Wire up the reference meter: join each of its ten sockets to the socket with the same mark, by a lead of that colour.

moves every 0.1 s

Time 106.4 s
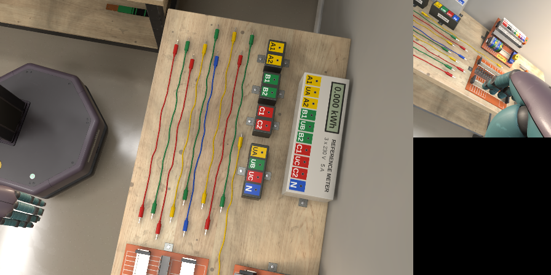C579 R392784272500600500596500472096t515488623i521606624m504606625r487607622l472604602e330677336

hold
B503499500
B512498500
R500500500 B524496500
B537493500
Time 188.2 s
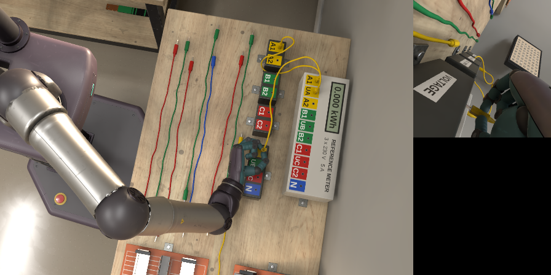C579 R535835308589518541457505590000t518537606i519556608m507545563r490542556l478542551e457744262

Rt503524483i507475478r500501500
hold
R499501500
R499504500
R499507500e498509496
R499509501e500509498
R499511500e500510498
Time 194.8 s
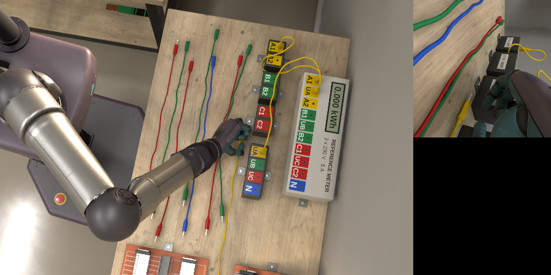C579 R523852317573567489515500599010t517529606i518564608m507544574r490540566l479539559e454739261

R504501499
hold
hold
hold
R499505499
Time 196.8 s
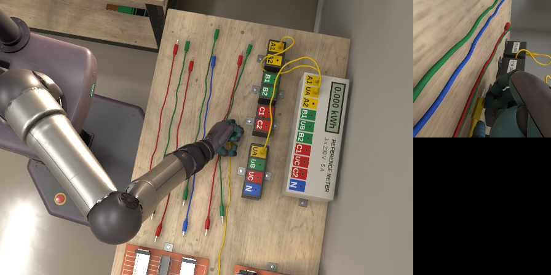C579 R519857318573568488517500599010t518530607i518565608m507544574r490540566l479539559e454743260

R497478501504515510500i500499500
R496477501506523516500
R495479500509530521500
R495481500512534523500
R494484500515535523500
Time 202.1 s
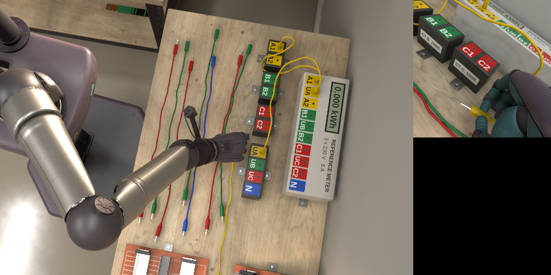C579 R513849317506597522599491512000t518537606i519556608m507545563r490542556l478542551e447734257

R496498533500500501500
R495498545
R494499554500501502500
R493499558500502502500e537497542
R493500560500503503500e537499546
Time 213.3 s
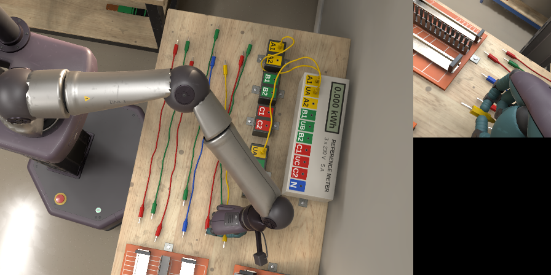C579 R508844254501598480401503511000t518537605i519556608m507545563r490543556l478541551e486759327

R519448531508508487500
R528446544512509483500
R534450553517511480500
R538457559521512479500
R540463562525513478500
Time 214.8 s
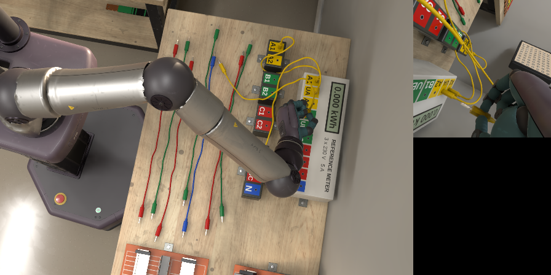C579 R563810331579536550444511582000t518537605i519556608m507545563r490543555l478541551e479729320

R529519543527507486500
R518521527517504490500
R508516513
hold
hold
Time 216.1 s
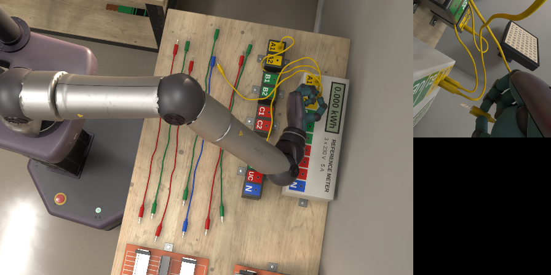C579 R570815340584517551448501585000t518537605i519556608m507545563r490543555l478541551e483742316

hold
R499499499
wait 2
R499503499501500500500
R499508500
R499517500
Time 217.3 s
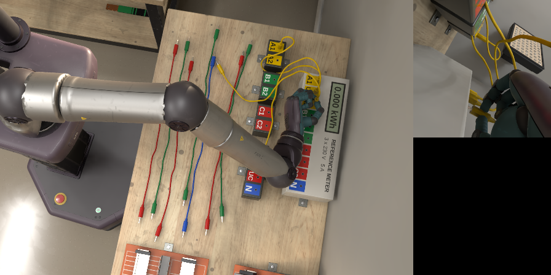C579 R570826340584516551448500585000t518537605i519556608m507545563r490543555l478541551e485750315

hold
hold
Rt503523484i506476478
hold
hold
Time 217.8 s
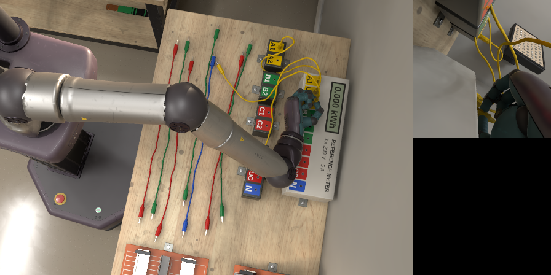C579 R570827340584516551448500585000t518537605i519556608m507545563r490543555l478541551e485752315

hold
hold
R498502499
R498504499
R498507499
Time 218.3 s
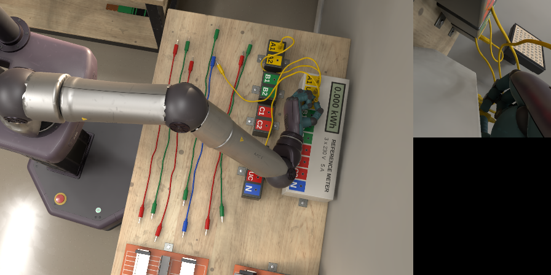C579 R570828340584516551448500585000t517537605i519556608m507545563r490543555l478541551e485752315

R498509499
R498511498
R498511499
R498513498500500500500
R498514498
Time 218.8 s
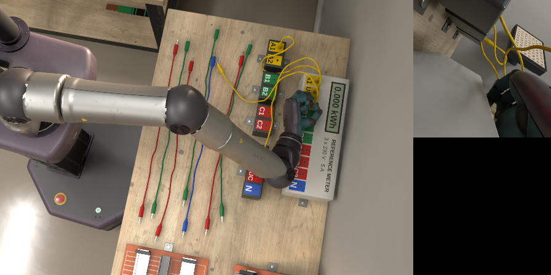C579 R569831340584516551448500585000t516537605i519556608m507545563r490543555l478541551e485755314

R498512498
R497509498
R498504499t506524482i506476480
R498498499
R498497499
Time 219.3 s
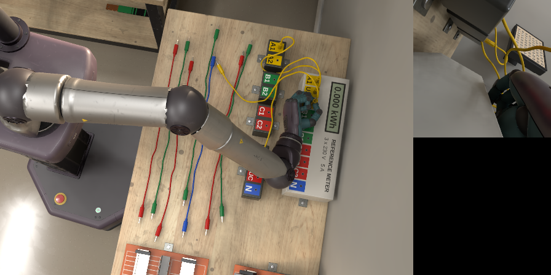C579 R570831340584516551448500585000t516537605i519556608m507545563r490543555l478541551e485756314

hold
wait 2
R498499498t502513492i503486491
Rt499500500i500499500
R497499498t500498500i500502500
R497497498t500496500i500504500
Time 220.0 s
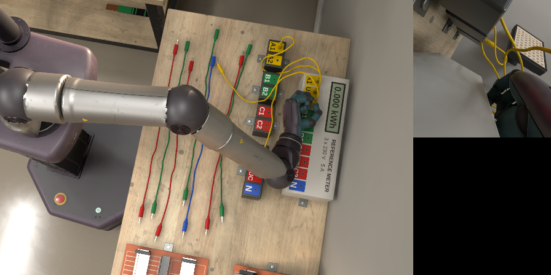C579 R569831340584516551448500585001t516535606i518558609m507545563r490543555l478541551e485755314

R493487496t500493501i499507499m500499503r500499502l500499501
R488474495500501500500t501493501i499507499m500499506r500496504l501498505
R479457496499503501500t501497501i499504500r500499505l500499504
R470445498498506503500t501500500i500501500m500500506r500499503l500499503
R458440504497512506500m500500505r500501505l501499504
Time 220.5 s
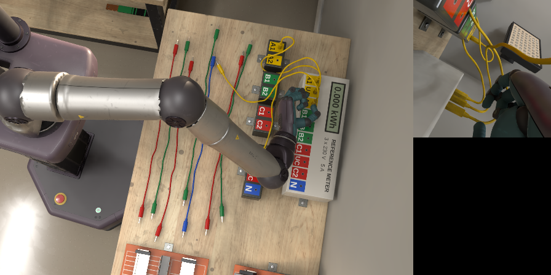C579 R564820338586518548451500587011t517529607i517565608m507544569r490541560l478540555e483740316

R448443512496518509500m500499505l501499504
R440453521495526514500l501500504
R436466528494532519500r500500502
R438482532495536524500
R442495532497537527500r500499501
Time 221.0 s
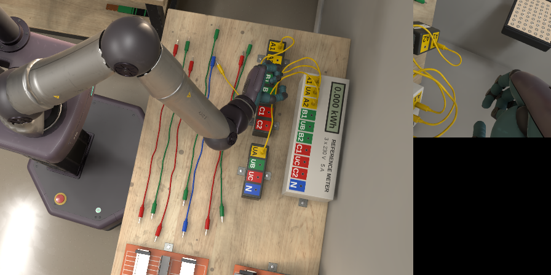C579 R543802346592538514485500599010t517529606i518565608m507543574r490541565l479539560e463703331

R448506530500538528500r500499501
R453513528503538528500
R457519527506538528500
R461524526509538528500
R464530525512537527500
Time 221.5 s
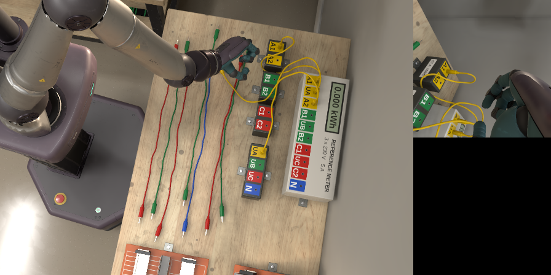C579 R525808356570567476533499594010t517529606i518565608m507543574r490540566l479539560e445690345

R467536524515537526500
R469545523517537524500
R472553522519536521500
R476562518517531517500
R481565514515525512500
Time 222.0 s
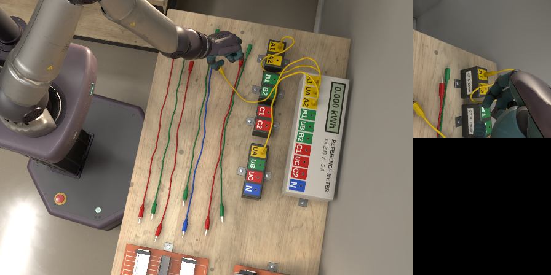C579 R510829367523593471579500562010t517529606i518565608m507543574r490540566l479539560e447697358

R487559507510516507500
R493547504506509504500
R496529501
R498514500
hold
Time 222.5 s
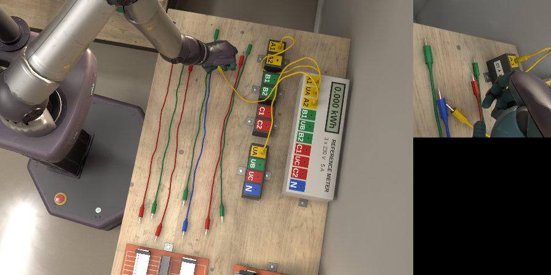C579 R506847369513596477587501549010t517529606i518565608m507543574r490540566l479539560e458710363

R499500499
hold
hold
R500503499506500503500
R501508499513499507500e528505457
R502516498522499513500e544514427
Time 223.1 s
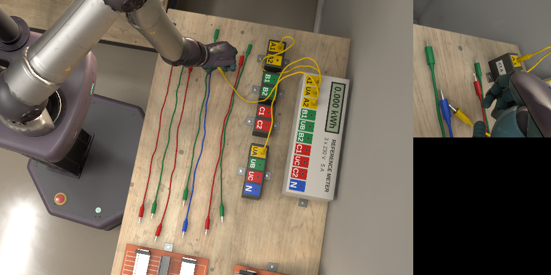C579 R506848370510598482587500550010t517529606i518565608m507543574r490540566l479539560e461711358

R503522498528498517500e550526406
R503525498528498517500e546537399
R503524498523498513500e535539412
R502519498516499508500t500505500i500495500e523535437
R501512499
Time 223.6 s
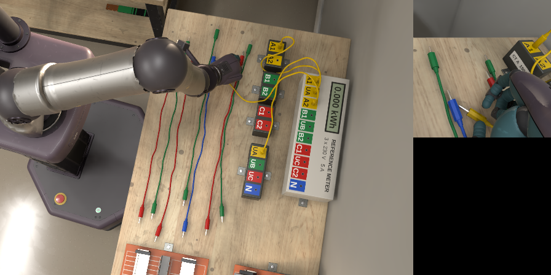C579 R507857370492599513586500552009t517529606i518565608m507543574r490540566l479539560e477723324

R500505500504500502500i500495500
R499501500i501495500
Rt500501500i501495500
Rt500499500i501495500
Rt501506496i501492495m500500499r500500499l500500499
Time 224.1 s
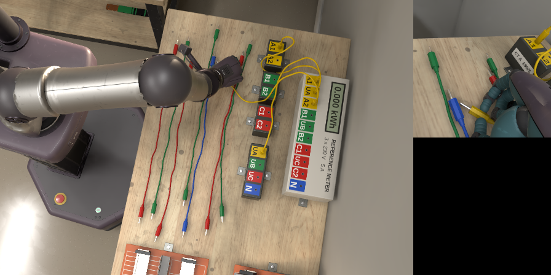C579 R507859370489598518585500552001t517534607i519558608m507543574r490540566l479539560e478726320

Rt502517489i503484488m500500497r500500497l500500497
Rt504526481i505478481l501500497
Rt503525483i505479482m500500497r500500497
R499495500t504526483i506476482m500500497r500500497l501501497
R499486500m500500497
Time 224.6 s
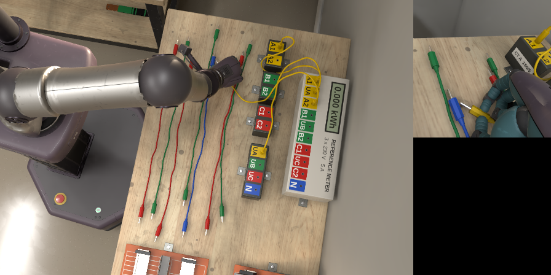C579 R507859370489598518585500552000t518536605i519556607m507543570r490540562l479539556e478726320

R499477499t504525482i506476481m500500497r500500497
R499471499i506476480m500500497r500500497l500500498
R499473499
R499482500m500500497r500501497l500500498
hold
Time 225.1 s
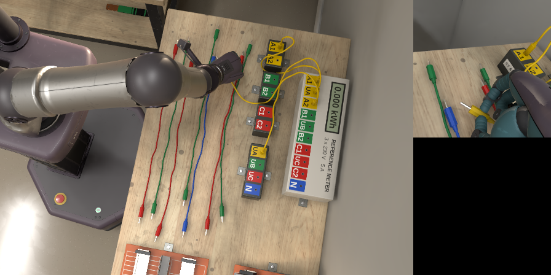C579 R507850370489598518585500552000t518536606i519556608m507543566r490540558l479540553e474718318

hold
Ri506476479m500501498r499501499l500501499
hold
hold
R501488500499496496500m500501500r500502499l500501499
R504478500498492491500
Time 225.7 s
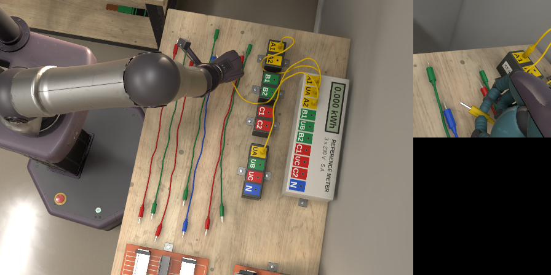C579 R508848370491598517584499554000t518536606i519556608m507545563r490543556l478542551e474717318

R510467501496484483500
R515463501494477476500
R522463502493472469500
R525466502492469466500
R526471502491468464500
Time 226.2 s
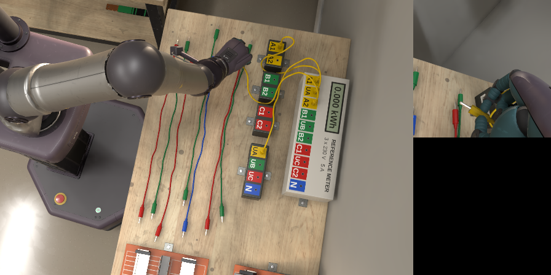C579 R516835371519598510561480577000t518536606i519556608m507545563r490543556l478542551e468708320

R527474502491468463500
R528477502491469462500
R529480502491470462500
R529483502491472461500
R530485501491473460500
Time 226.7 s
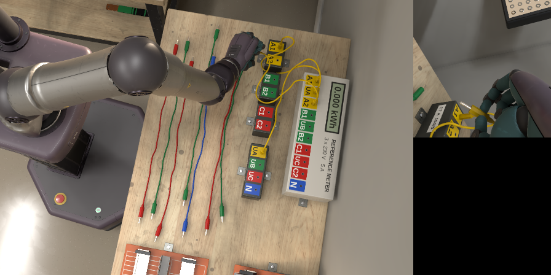C579 R531825372565574516504475597000t518536606i519556608m507545563r490543556l478542551e468709322

R530488501491474459500
R530490501491475458500
R529495501492477458500
R528500501493480460500
R522506500495485468500
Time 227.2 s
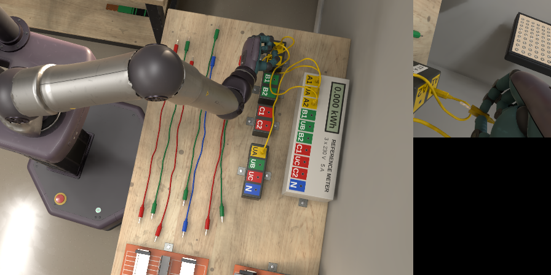C579 R544821373588532535463498593000t518536606i519556608m507545563r490543556l478542551e475719322

R516511500497489477500
R508509499498494487500
hold
hold
R499499499500500499500
hold
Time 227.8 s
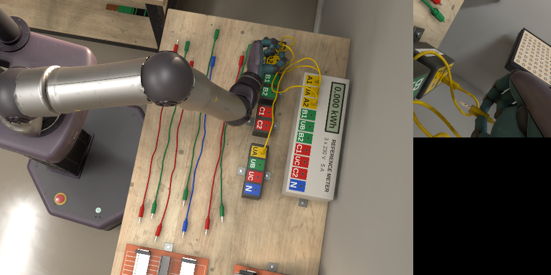C579 R548823373589519541457507590000t518536606i519556608m507545563r490543556l478542551e479727322

hold
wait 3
R498503500
R498509500
R499518500t502525482i506475478
R499524500
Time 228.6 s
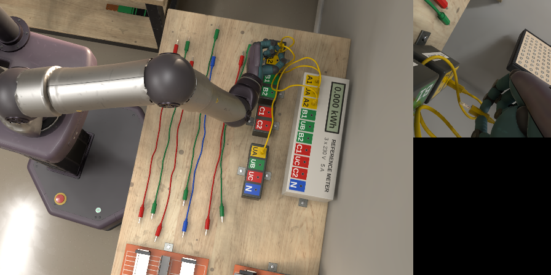C579 R548827373589519541457507590000t518537606i519556608m507545563r490543556l478542551e480729322

R499524500
R498520500
R498515500t504527480i506474478
R498510500500500499500
R499506499
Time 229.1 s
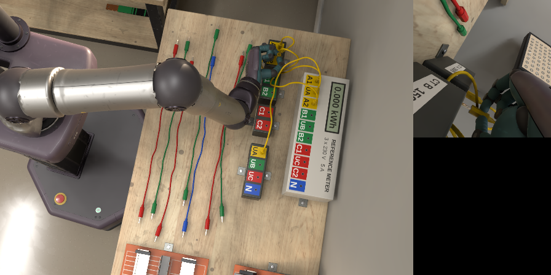C579 R547834374589519541457508590000t518537606i519556608m507545563r490543556l478542551e482737322

hold
hold
R499500499
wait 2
R499502499
R499504499
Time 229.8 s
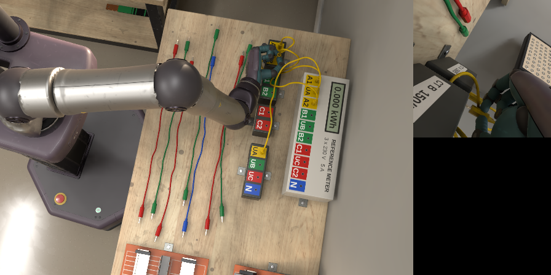C579 R548835374589518541457508590000t518537606i519556608m507545563r490543556l478542551e483738322

R499507499
R498509499
R498511499
R498511499
R498513498
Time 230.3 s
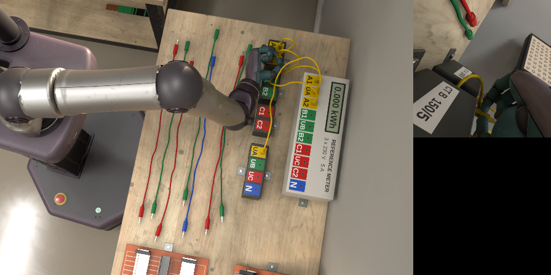C579 R547837374589518541457507590000t516537606i519556608m507545563r490543556l478542551e483740322

R498514498
R498513499
R498509499
R498504499
R499498499
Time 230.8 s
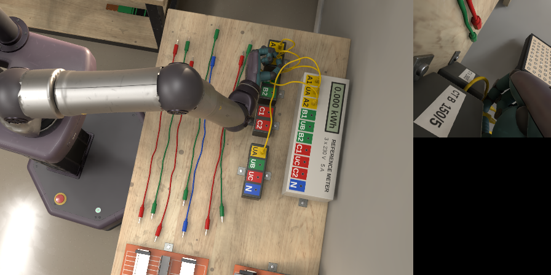C579 R547839374589518541457507590000t515537606i518557609m507545563r490543556l478542551e484742322

R499497499
hold
hold
hold
Rt505524483i506475481r500500501l500500501
R498498499t503513493i503487490m500499505r500498504l501499504
